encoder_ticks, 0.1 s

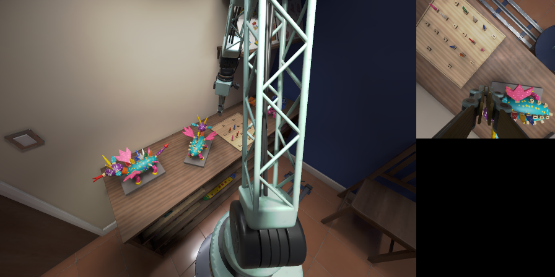R joints 36 29 112 6 34 -76, 620 -407 296, 10 -1 -99, -57 82 -6, 5. Torso joints 220. Camera 44 159 833, 56 -45 -70, -63 -78 0
2459,2383,3321,2112,2433,1186,5,220

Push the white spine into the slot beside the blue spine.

2449,2366,3328,2125,2449,1079,0,220
